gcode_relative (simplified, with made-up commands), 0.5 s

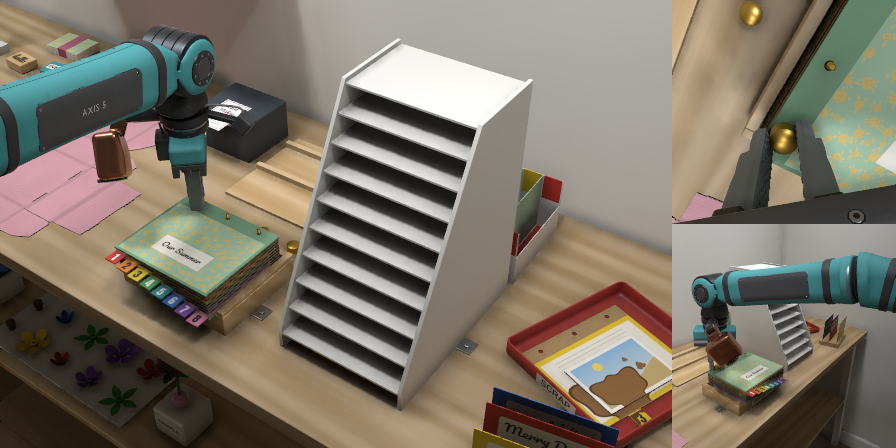R 843 -24 95, 0 0 -100, -83 -55 0, 20. Base. Camera -3 -709 884, 69 37 -62, 46 -89 -2

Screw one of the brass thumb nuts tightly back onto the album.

G91 G1 X-0.3 Y0.3 Z-0.1 A0.0 B-0.1 C-59.7 S0.1
